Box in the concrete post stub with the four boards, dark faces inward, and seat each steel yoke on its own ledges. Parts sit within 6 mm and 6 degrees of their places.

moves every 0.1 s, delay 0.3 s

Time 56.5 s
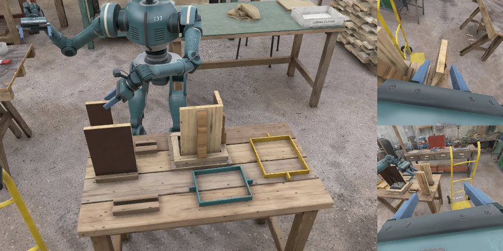C539 R319662615535528411408491461110e322710695 L407699540419558490487500599050e498685601

L500500500500500500460
L500500500500500500460
L500500500500500500462
hold
hold
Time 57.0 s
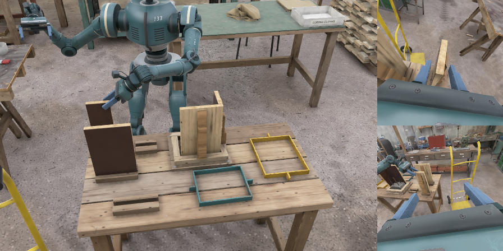C539 R319662615535528411408491461110e322710695 L406700540419558490487499599043e498685602

hold
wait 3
L500491500
L500482500
L500470500
L501464500500499502500
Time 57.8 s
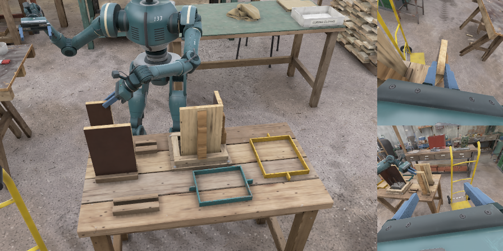C539 R319662615535528411408491461110e322710695 L406700540419558490487499599018e498685602

L507463499500495502500
L513467498499490502500
L519476497499486502500
L523482497499483502500
L526489497500481502500
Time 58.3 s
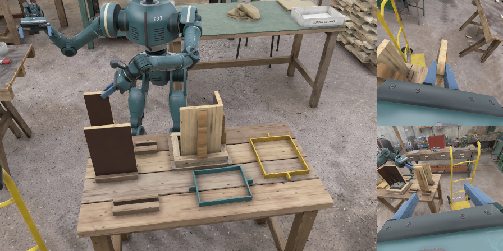C539 R319662615535528411408491461110e322710695 L407687539420559488485499599018e498678600

L526492498500481502500
L526495499501481501500
L526496499501481501500
L527496500500480501500
L529498502500480501500
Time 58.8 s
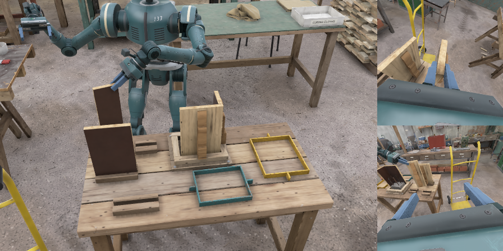C539 R319662615535528411408491461110e322710695 L419679538427557463455500589018e514677601

L531498504500480501500
L532498506500480501500
L534497508500480501500
L537497510500480501500
L540499511500480501500
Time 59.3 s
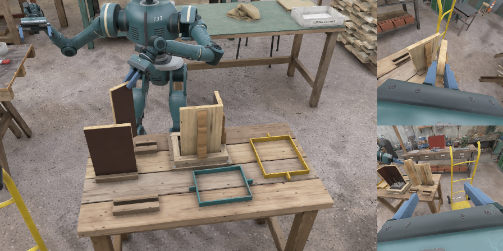C539 R319662615535528411408491461110e322710695 L434678538445558440426500567018e526676604

L541500511500480501500
L541502509500481501500
L541504507500480501500
L541509503500480501500
L539511500500480501500
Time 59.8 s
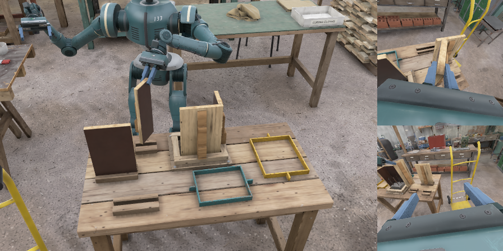C539 R319662615535528411408491461110e322710695 L454677543470558424407500536018e536676608

L537513499500481500500
L534512499499483500500
L527509501499487500500
L519506502500492500500
L508502501500496500500
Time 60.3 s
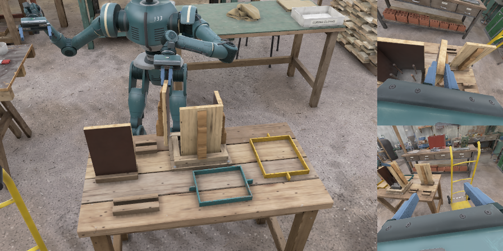C539 R319662615535528411408491461110e322710695 L472681544496558419400499505018e542678612

L502500500
hold
hold
hold
hold
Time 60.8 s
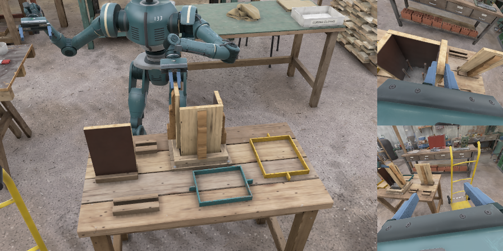C539 R319662615535528411408491461110e322710695 L483685544510558419401499487018e544679614

L500498501
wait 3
L501499500
L503500499499499499500
L504500498500499499500
L505500497
L505499497500500500500
L505501498
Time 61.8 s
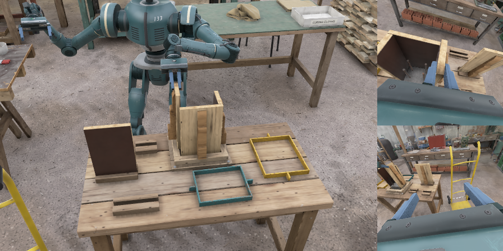C539 R319662615535528411408491461110e322710695 L483686544511558419401500487018e545679614

L503503498500500499500
L502504498
L502504498
L503504498500499499500
L502504498
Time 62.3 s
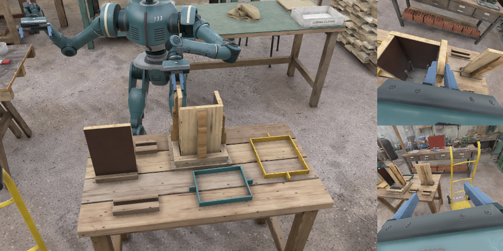C539 R319662615535528411408491461110e322710695 L486687543511559420401501487018e546679615

L501505498
L501505499
L501505499499500499500
L500505499
L500505499
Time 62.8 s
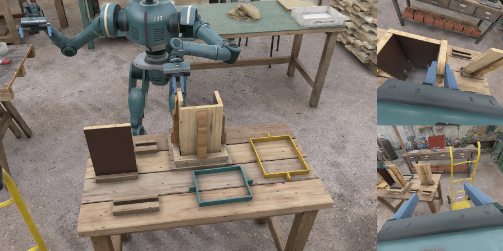C539 R319662615535528411408491461110e322710695 L486689541512559420401501486018e546680615

L500504499
L501504499
L501505499
L500505500
L500505500
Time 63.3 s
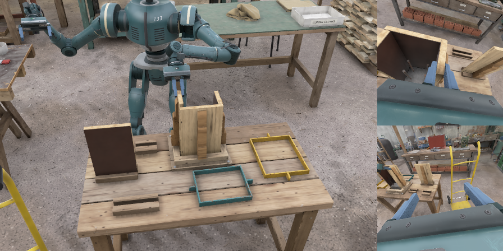C539 R319662615535528411408491461110e322710695 L486692541512559420401501486018e546681615

L500505500
L501505500
L501505501
L500505501
hold
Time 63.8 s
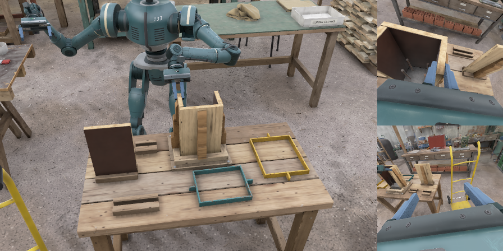C539 R319662615535528411408491461110e322710695 L486695540512559420401501486018e546683616

L500499500
hold
L501499500
hold
hold
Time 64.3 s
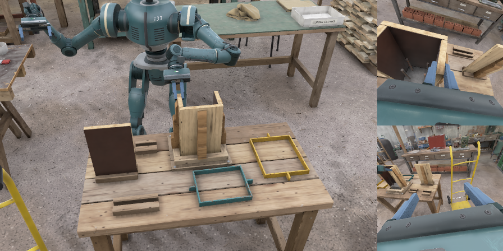C539 R319662615535528411408491461110e322710695 L486696540512558420401501486018e546683616

hold
L501500500500500500522
hold
hold
hold
hold
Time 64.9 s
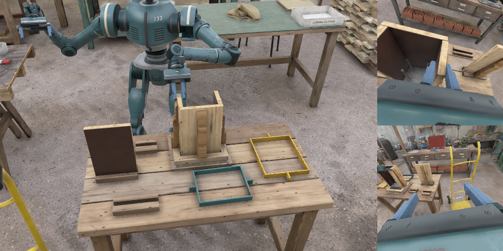C539 R319662615535528411408491461110e322710695 L487696540511558419401500486028e547683616

hold
L499498502
L499492507
L498485513
L496479519500501500500
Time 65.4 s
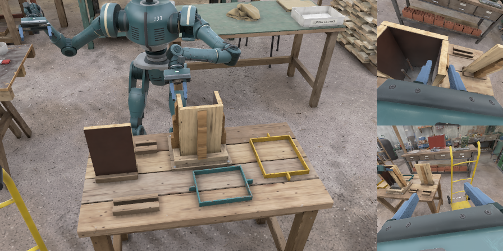C539 R319662615535528411408491461110e322710695 L486696540511558420401501486040e547683616

L493479520500504500500
L491484518500509500500
L488492514500513500500
L485498511500517500500
L483502510500519500500
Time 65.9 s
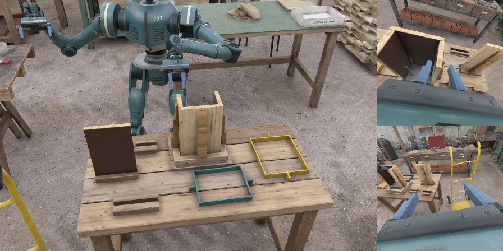C539 R319662615535528411408491461110e322710695 L484687548508558419400501490040e547680616

L482504509500520501500
L480504511500520501500
L477503515500520500500
L473503520500520500500
L471503524500519500500
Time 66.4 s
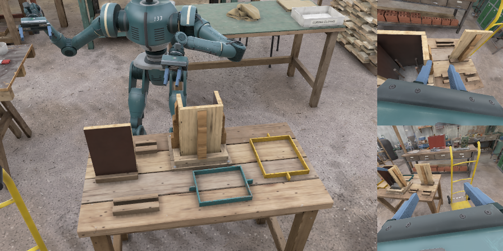C539 R319662615535528411408491461110e322710695 L477687554485558420402500519040e553680621

L473504524500519500500
L477504520500518500500
L482504515500515501500
L487502511500511501500
L493501507500507500500
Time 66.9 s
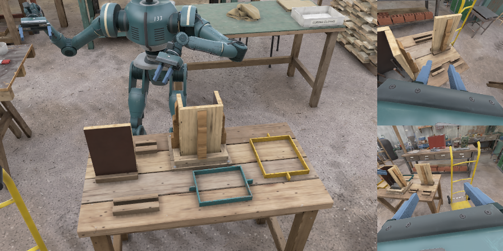C539 R319662615535528411408491461110e322710695 L462689565456558431416500554040e555682623

L497500503
hold
hold
hold
hold
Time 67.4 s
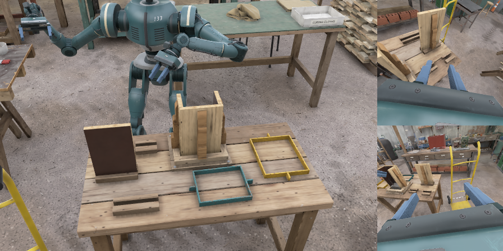C539 R319662615535528411408491461110e322710695 L457690569446558439425500566040e556682624

hold
hold
L500501500
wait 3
B503499502
B512496507
L500500499 B526492514
B541487522
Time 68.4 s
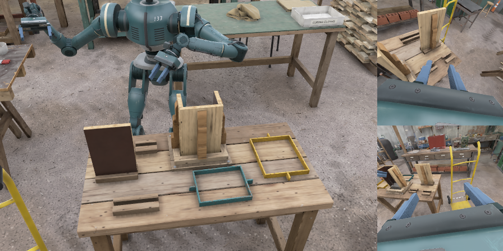C539 R319662615535528411408491461110e322710695 L457690569446558438425500566040e556683624

B551484528
B557482531
B558482532
B554484530
B546486525
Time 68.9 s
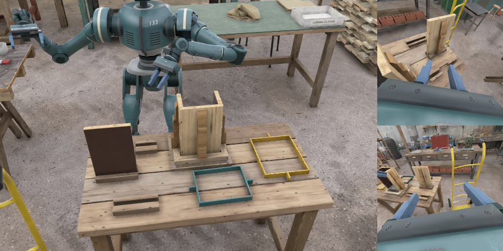C539 R317662589542528413411491455110e316710674 L459690553451558435420500560040e553683616

B534490519
B519494511
hold
hold
hold
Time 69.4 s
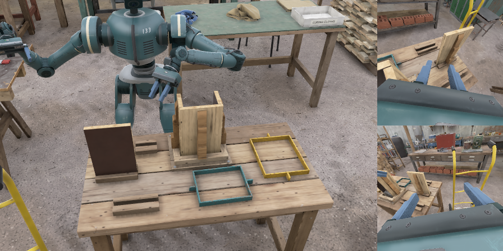C539 R318662556549528418416491447110e308710636 L462690532456558431415500553040e550683602

hold
hold
hold
hold
L497500496500503500510
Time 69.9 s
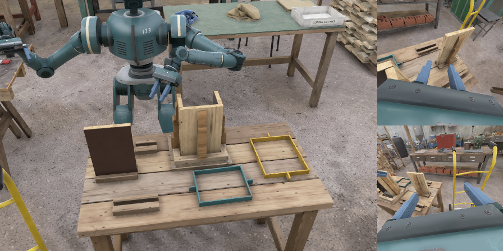C539 R318662554550528418416491446110e308710634 L462690531457558430415500553040e550683601

L495500492499506499500
L492498487497510497500
L491496484494513496500
L492494481492514494500
L494492479492515493500
L494489477495513493500
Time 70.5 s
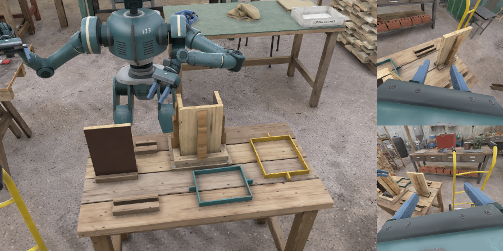C539 R318662554550528418416491446110e308710634 L461690528452557433420503559050e549683600

L493488475498511494500
L490490473502512497500
L488493473505514501500
L485496475506516504500
L483500477505517504500
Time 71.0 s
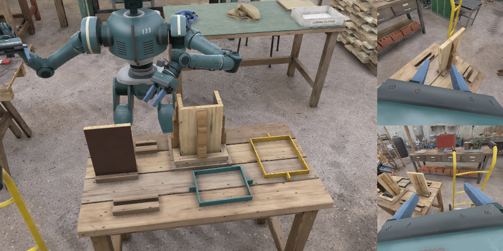C539 R318662554549528418416491446110e308710634 L457686518444556440436516575050e544680593

L481503479505518504500
L479508481505518503500
L475516484504518503500
L473522487503516502500
L477522492502511501500
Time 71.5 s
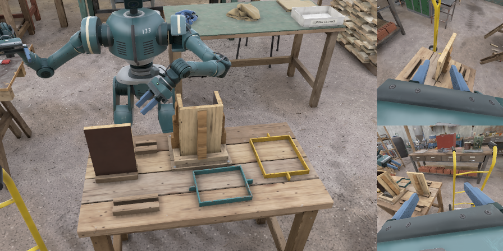C539 R318662554549528418416491446110e308710634 L448683504426558466463506593050e529680581

L484517495501506500500
L493509498
L498504499
hold
hold
